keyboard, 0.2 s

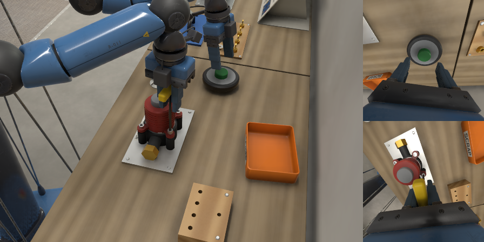R -17 554 631, 0 100 -1, 90 0 -43, 22. L 129 617 900, 18 98 -12, 55 0 84, 66. Base. Camera 711, 1 70 72, 100 -2 0

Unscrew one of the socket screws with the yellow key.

R> f4 x22
